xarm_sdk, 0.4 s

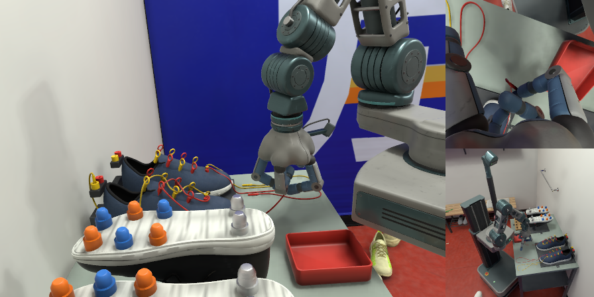R 288 202 79, 6 -6 -100, -39 92 -8, 84, tips 0 -126 136, 8 0 129, 0 -24 98, -8 0 130. Base. Camera -122 708 433, 72 -60 -34, -66 -75 -7
arm.set_servo_cartesian([288.0, 201.7, 79.3, -175.2, 1.8, -156.6])
arm.set_gripper_position(444)
arm.move_thumb(0.0, -126.2, 135.8)
arm.move_index(7.5, 0.0, 129.5)
arm.move_middle(0.0, -23.5, 98.4)
arm.move_ring(-7.8, 0.0, 129.5)
base.move(0.0, 0.0, 0.0)

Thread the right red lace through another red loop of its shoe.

arm.set_servo_cartesian([294.8, 195.5, 13.9, -173.0, 0.0, -157.5])
arm.set_gripper_position(446)
arm.move_thumb(0.0, -126.0, 136.0)
arm.move_index(1.4, 0.0, 124.4)
arm.move_middle(0.0, -23.7, 98.9)
arm.move_ring(-0.7, 0.0, 123.3)
